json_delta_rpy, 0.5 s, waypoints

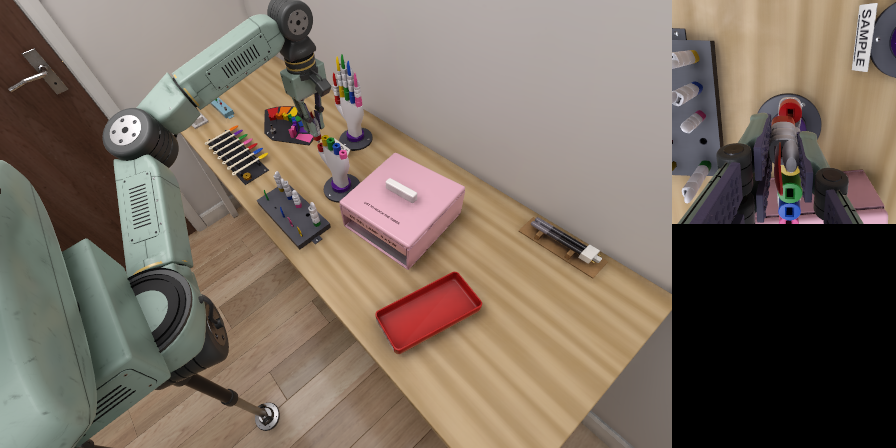R 697 305 972, -1 -1 -100, 100 1 -1, 17. Base. Camera 360 -337 1495, 28 55 -79, 78 -61 -15

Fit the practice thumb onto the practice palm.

{"arm": {"position": {"x": 6.8, "y": 1.8, "z": -1.3}, "rotation": {"roll": 0.4, "pitch": -0.3, "yaw": -0.2}, "grip": 0.00}, "base": {"forward": -0.1, "left": 0.4, "turn_left": 0.0}}
